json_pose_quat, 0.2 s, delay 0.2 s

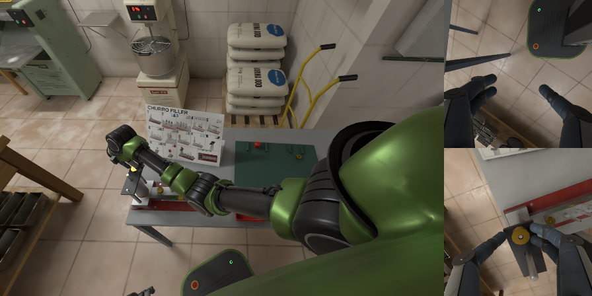R 637 125 1019, -3 -4 -100, -68 -73 5, 39, tips 0 -28 145, 12 28 146, -12 28 147. L 139 217 892, 27 -2 -96, -96 7 -27, 70, tips 0 44 145, 12 -43 147, -12 -43 147. Base. Head -28 54. Camera 97 -33 1731, 51 -27 -81, -47 -88 0
{"right": {"position": [0.637, 0.125, 1.019], "rotation": [0.024, 0.930, -0.368, -0.007], "gripper": 0.039, "thumb": [0.000, -0.028, 0.145], "index": [0.012, 0.028, 0.146], "middle": [-0.012, 0.028, 0.147]}, "left": {"position": [0.139, 0.217, 0.892], "rotation": [0.093, -0.673, 0.726, -0.101], "gripper": 0.070, "thumb": [0.000, 0.044, 0.145], "index": [0.012, -0.043, 0.147], "middle": [-0.012, -0.043, 0.147]}, "base": [0.000, 0.000, 0.000], "head": [-0.487, 0.949]}

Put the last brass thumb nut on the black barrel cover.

{"right": {"position": [0.635, 0.125, 1.019], "middle": [-0.012, 0.028, 0.146]}, "base": [0.000, 0.000, 0.001]}
